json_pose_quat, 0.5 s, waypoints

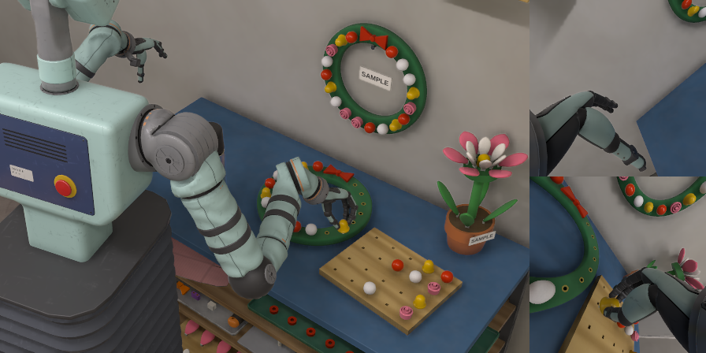R 395 -448 785, -8 -32 -94, 83 -54 11, 15, tips 13 24 104, 19 51 105, 5 52 105. L 570 146 970, 25 -5 -97, -95 16 -26, 81, tips 13 10 103, 18 -89 104, 3 -90 105. Base. Camera -930 -814 2021, 72 31 -63, 39 -92 0
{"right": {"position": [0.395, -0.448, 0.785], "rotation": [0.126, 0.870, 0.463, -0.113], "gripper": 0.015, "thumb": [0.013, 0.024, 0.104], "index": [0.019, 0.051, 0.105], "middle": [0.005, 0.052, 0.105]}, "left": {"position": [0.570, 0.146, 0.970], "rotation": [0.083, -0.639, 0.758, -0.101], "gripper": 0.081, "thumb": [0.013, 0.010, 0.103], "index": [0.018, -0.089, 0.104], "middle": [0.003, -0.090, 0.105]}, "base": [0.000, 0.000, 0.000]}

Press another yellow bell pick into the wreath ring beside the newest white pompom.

{"right": {"position": [0.416, -0.404, 0.760], "rotation": [0.134, 0.838, 0.519, -0.106], "gripper": 0.000, "thumb": [0.015, 0.045, 0.096], "index": [0.018, 0.039, 0.101], "middle": [0.004, 0.042, 0.100]}}
